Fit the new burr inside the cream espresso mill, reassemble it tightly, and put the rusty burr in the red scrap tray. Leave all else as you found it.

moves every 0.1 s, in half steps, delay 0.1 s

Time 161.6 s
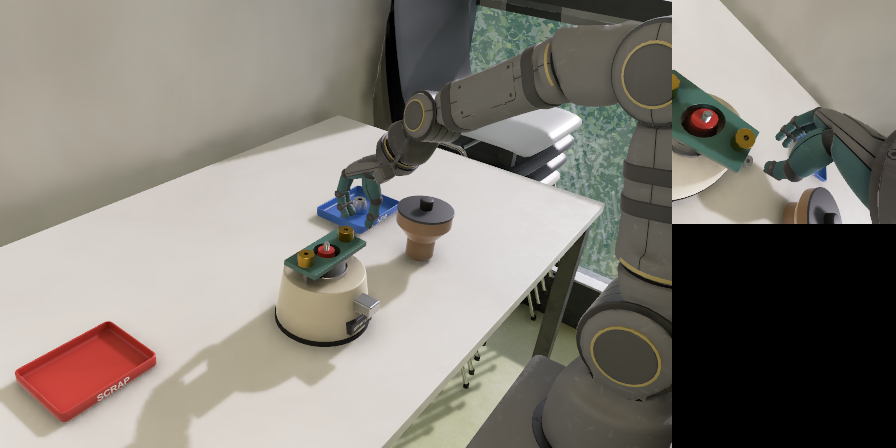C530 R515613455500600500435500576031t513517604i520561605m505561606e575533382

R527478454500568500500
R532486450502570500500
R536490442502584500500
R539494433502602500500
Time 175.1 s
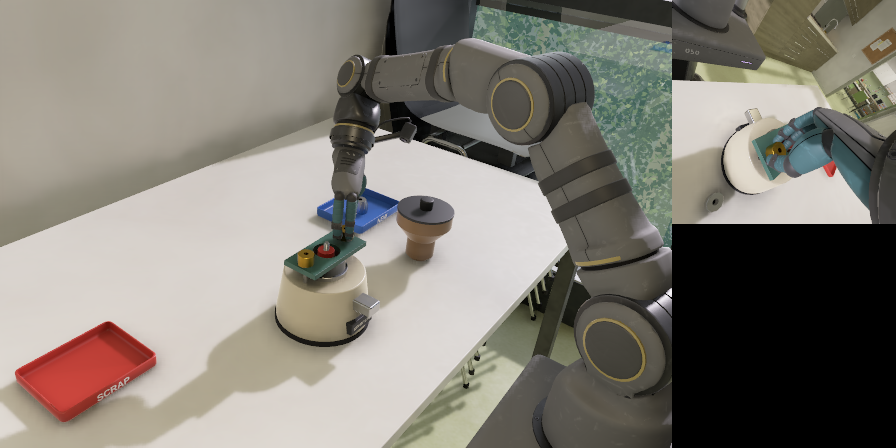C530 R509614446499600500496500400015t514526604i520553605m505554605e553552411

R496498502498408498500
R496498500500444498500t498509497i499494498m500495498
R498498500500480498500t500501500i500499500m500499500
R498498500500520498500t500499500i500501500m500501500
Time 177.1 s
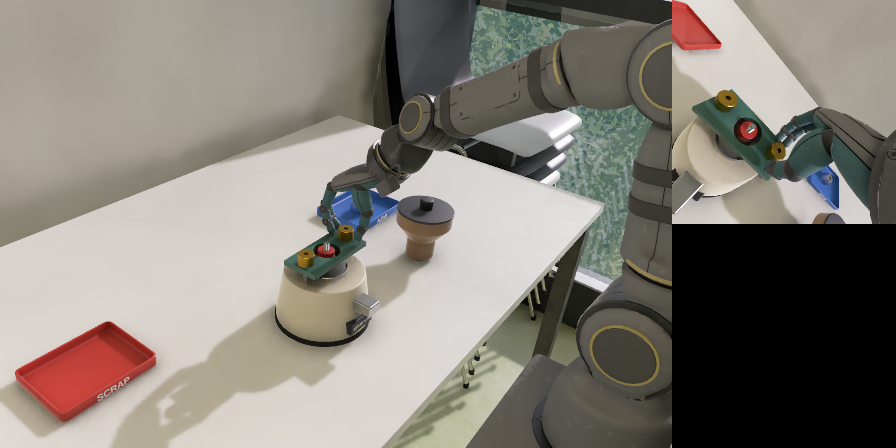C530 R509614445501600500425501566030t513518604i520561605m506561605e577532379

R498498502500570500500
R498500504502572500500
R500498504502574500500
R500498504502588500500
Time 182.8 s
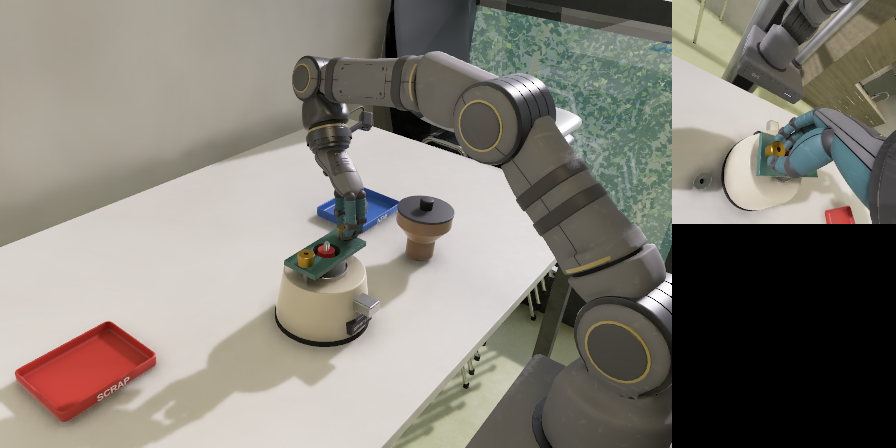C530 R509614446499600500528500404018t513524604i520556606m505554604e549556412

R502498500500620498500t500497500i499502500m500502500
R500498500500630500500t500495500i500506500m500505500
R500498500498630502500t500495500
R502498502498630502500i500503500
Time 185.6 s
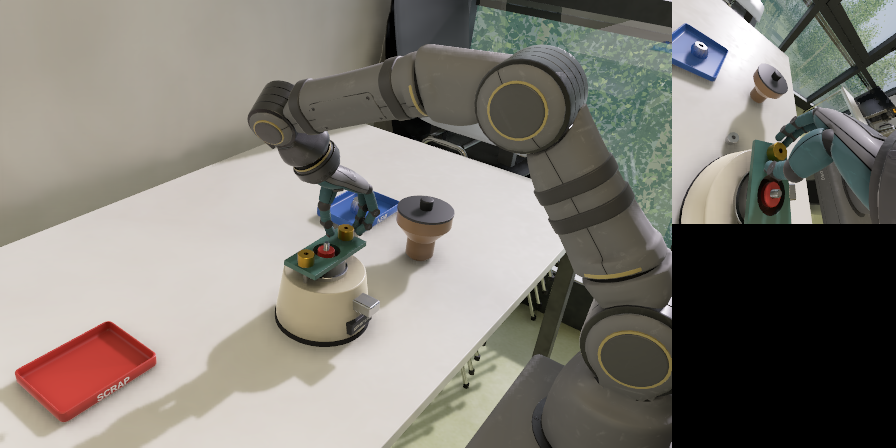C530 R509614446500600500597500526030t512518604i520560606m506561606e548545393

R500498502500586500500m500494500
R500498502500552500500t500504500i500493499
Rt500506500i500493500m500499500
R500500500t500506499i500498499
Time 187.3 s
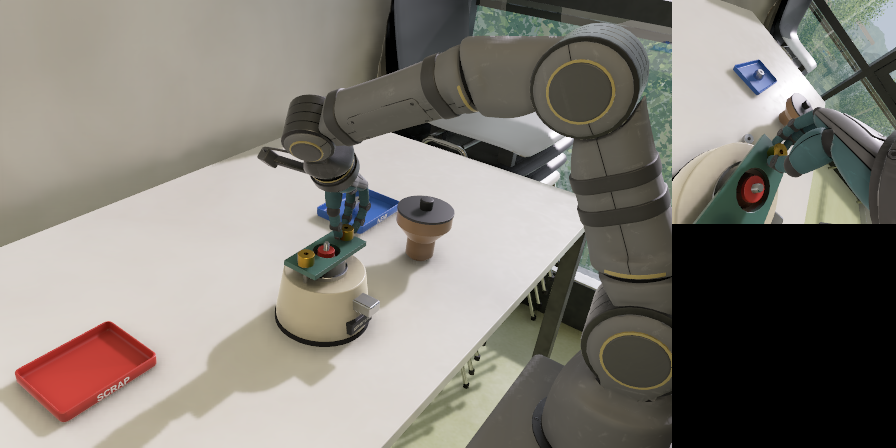C530 R509614446500600500542500591014t513526604i521551605m505554605e564535383

R502498502500376500500
R502498502500390500500
R502500502500404502500
R502500502500416502500
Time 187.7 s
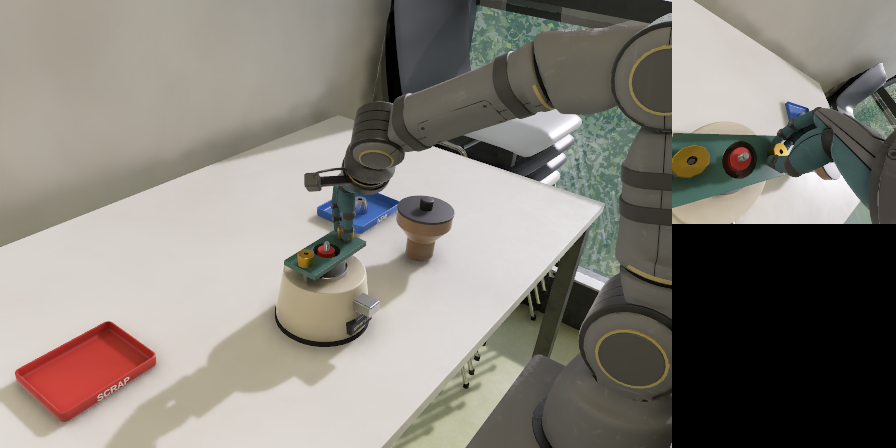C530 R509614445501600500470500595014t513526604i521551605m505554605e576532378

R502500504500424502500
R502498506500430500500
R502498506500432500500
R502500506500430500500
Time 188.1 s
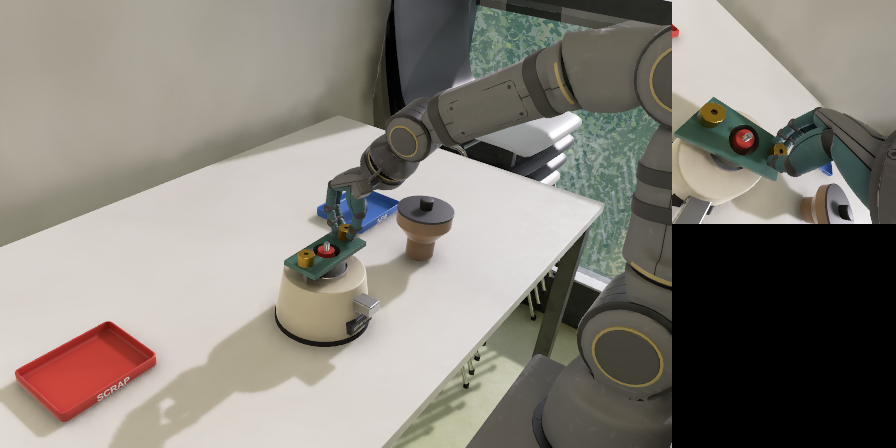C530 R509614445501600500430500571014t514526604i521551605m505554605e578532378

R500500506498420502500t499518493
R498498506498410502500
R498498506500396502500
R498498506500384502500
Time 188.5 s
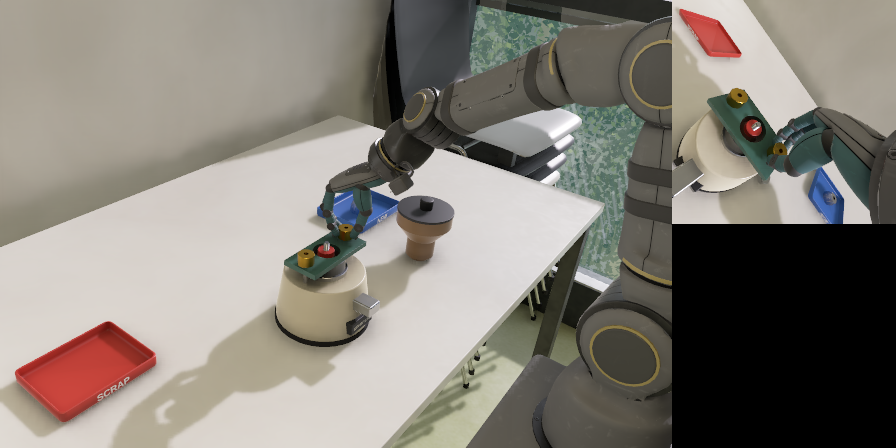C530 R509614445501600500404501529014t514526604i521551605m505554605e574533384

R498498506498374502500
R498498506498370502500
R498498506498368502500t498518493m501494498
R496498504498368502500
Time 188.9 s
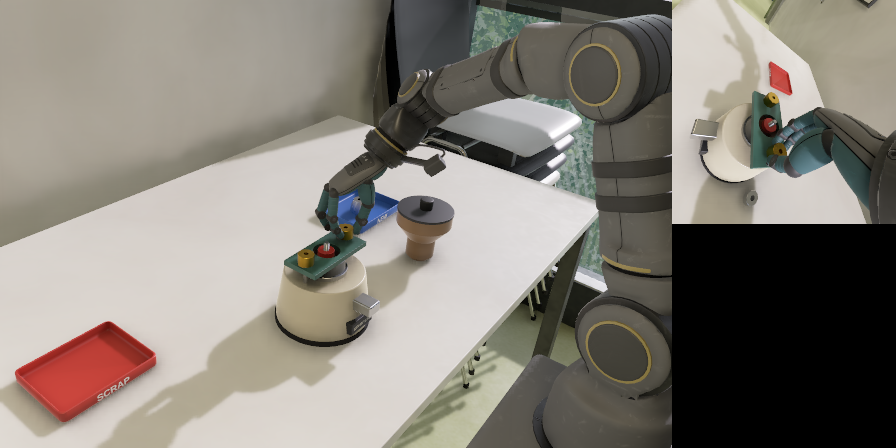C530 R509614445500600501411501455014t514525604i521551605m505554605e564539398

R496498504498368500500
R496498504498368500500
R496500502498368500500
R496500502498368500500
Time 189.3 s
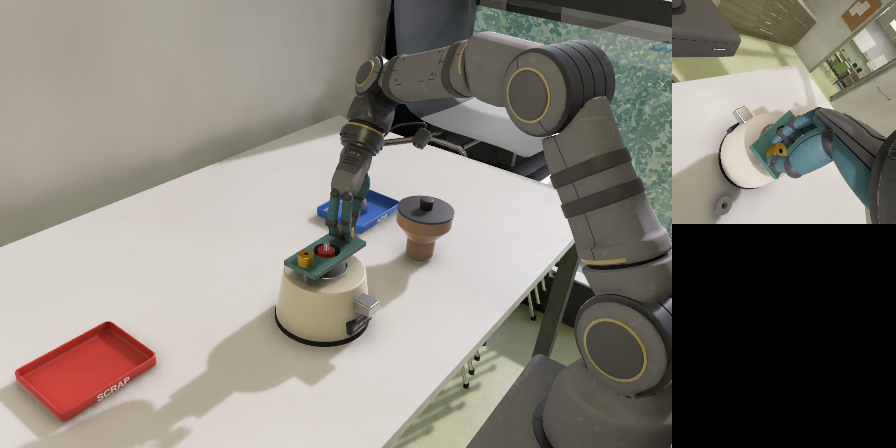C530 R509614446500600501471501404014t513526604i521551605m506555605e555550409

R496498502498386498500
R494498500498416498500
R496496500500450498500m499491497
R496494498500476500500
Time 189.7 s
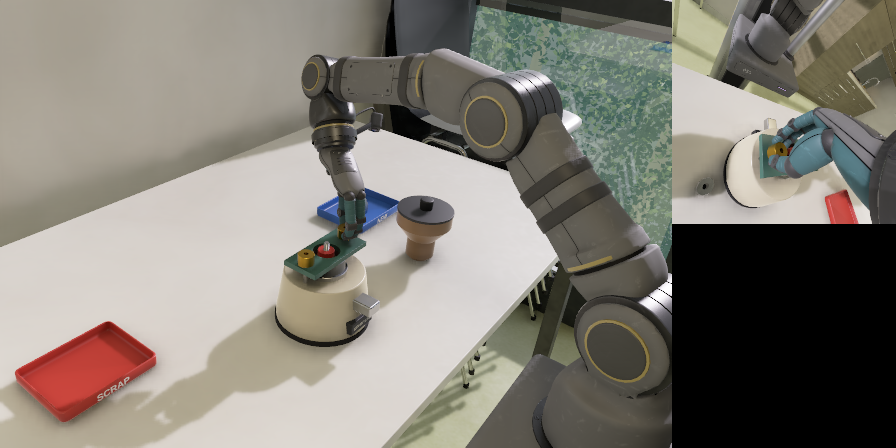C530 R509614446500600500530500405014t512527603i521551605m506556606e549556412

R496490500
R496486500
R496484498
R496482498
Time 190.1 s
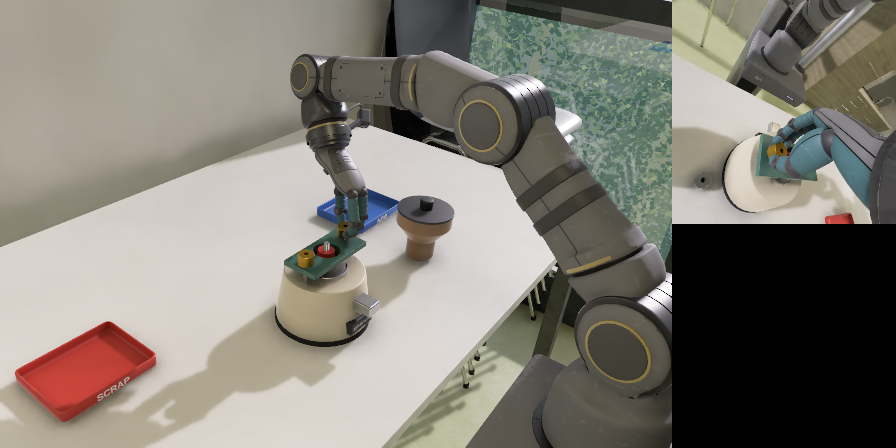C530 R509613446500600500540500408014t511527603i521551605m506556606e548557412

R498486500
R500492500t503513496i497492497
Rt503511497i498494498m500492497
R500496500
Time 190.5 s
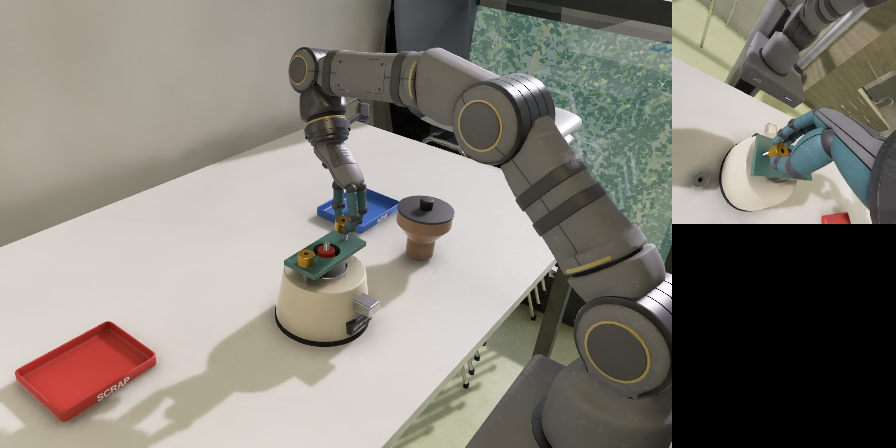C530 R509611446500600500540500408014t510527603i520551605m506556606e548557411

Rt503512497
hold
hold
R510494503500518500500
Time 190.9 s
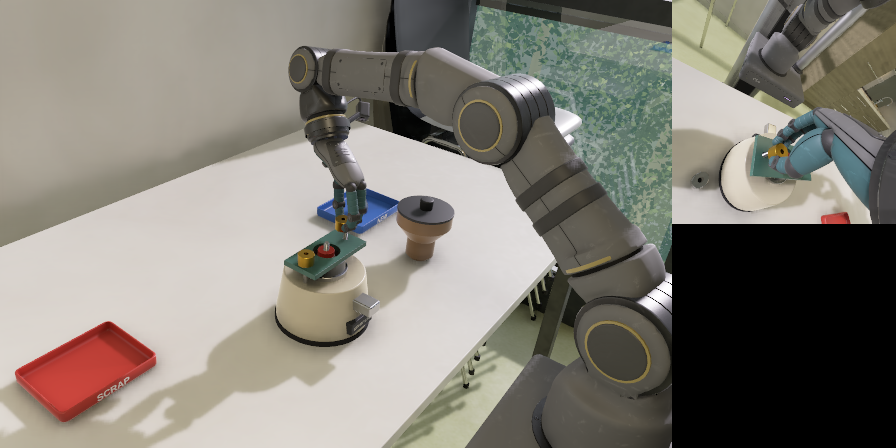C530 R509610446500600500540500408015t511526604i520551605m506556606e548557412

R520490507500542500500
R537488515500574500500
R551490520500598500500e555452484
R561498522498614500500
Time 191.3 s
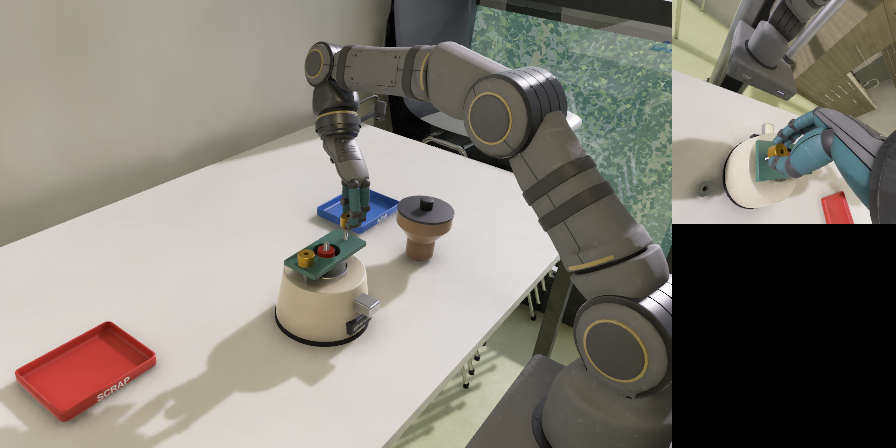C530 R513609447500600500512500401015t511526604i520551605m506556606e555551411

R563508521498622500500t504515495i498493498m499492497
R555528518500624500500t504517494i498492497
R543546515500624500500t504518493i498491497m499491496
R533566512500624500500t503518494
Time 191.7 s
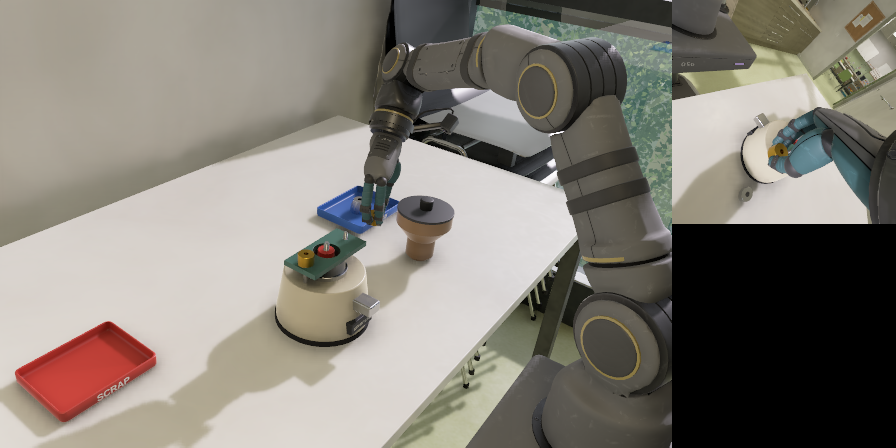C530 R522611450500600500449500414014t512526604i520551605m506555605e563544406

R525580510500624500500
R518592505500622500500
R510598503500618500500
R506590502500600500500
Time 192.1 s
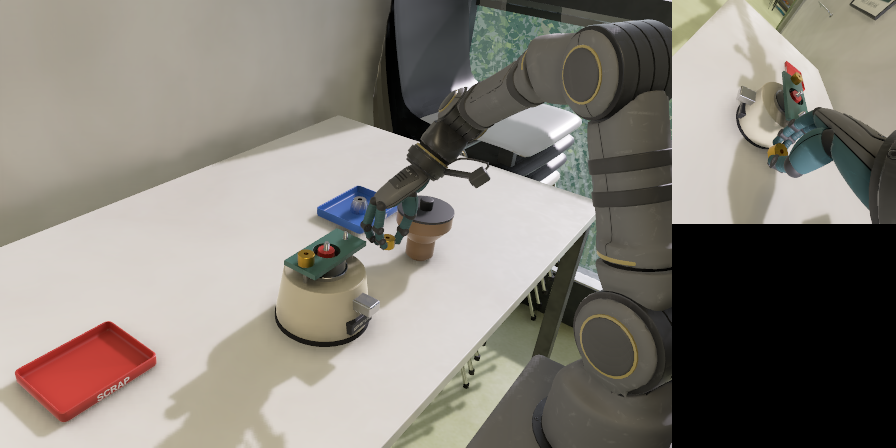C530 R527626452499600499402499483014t513526604i520551605m506555605e571537396

R504578500500580498500
R502560500500550498500
R500546498502524498500
R500534500502508500500
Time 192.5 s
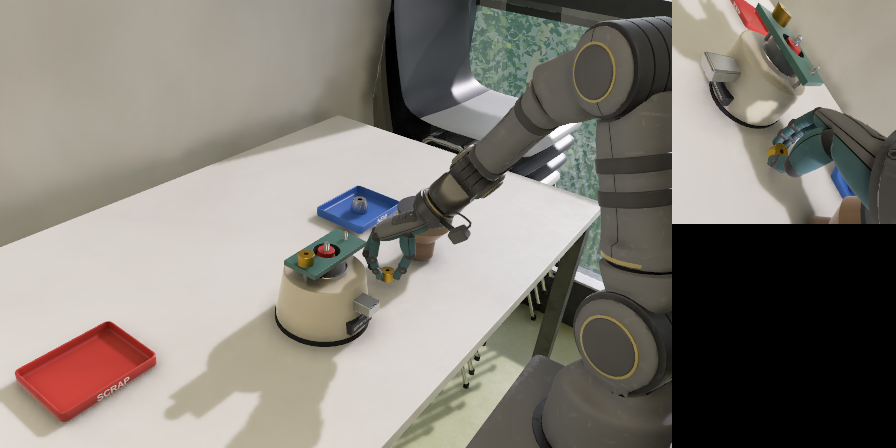C530 R528638452499600499404500527014t513526604i520551605m506555605e571537396

R498528500t501511496i499494498m500494498
Rt500504499i500498499m500498499
R500508502t500499500i500501500m500501500
Rt500499500
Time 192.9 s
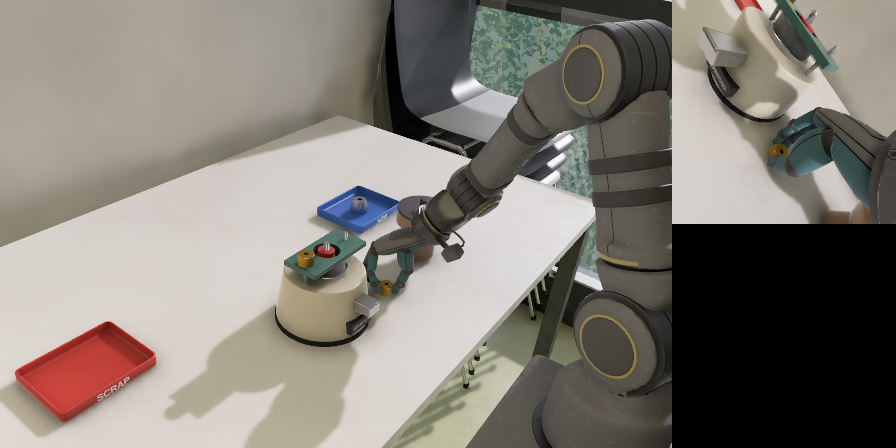C530 R528644452499600500405499530015t513525604i520551605m506555605e569538399

R500500500t500499500i500502500m500502500
Rt500498500i500503500m500503500
Rt500495500i500508500m500506500
Rt500494500i500508500
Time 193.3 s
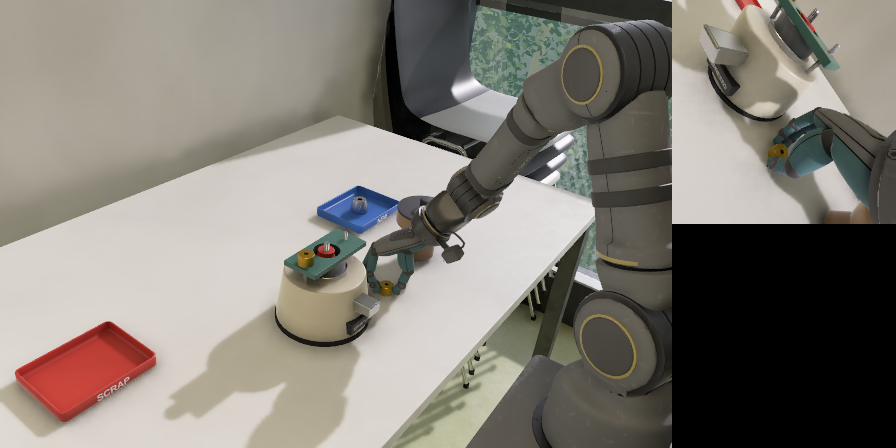C530 R528644452499600500405499530019t512524604i520554605m506558605e569538399

Rm500502500
hold
hold
hold
hold
